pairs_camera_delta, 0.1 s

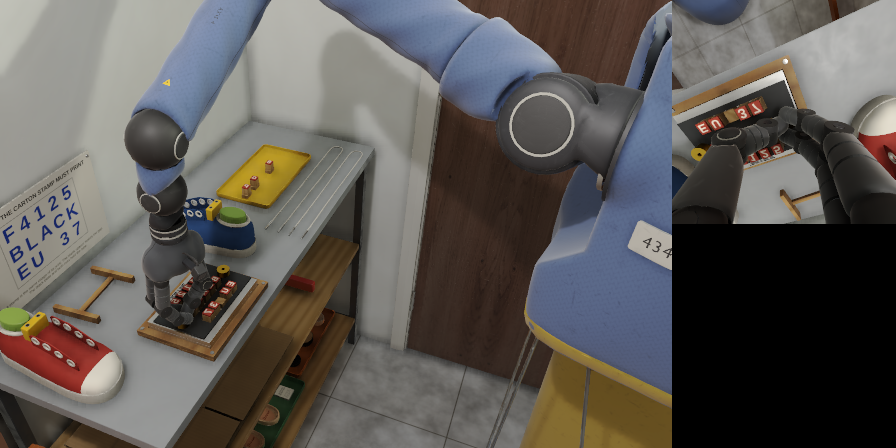R -280 159 1084, -3 80 60, -73 39 -55, 0, tips 0 -6 175, 15 2 176, -15 3 176. Base. Camera 1670, 2 -80 -60

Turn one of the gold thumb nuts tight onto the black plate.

position x=+1 y=+3 z=+3 rotation rx=-0.1 ry=+0.7 rz=+0.4 thumb thumb_x=+0 thumb_y=+24 thumb_z=-14 index index_x=+0 index_y=-17 index_z=-9 middle middle_x=+0 middle_y=-17 middle_z=-9 | base forward=+0 left=+0 turn_left=+0.0
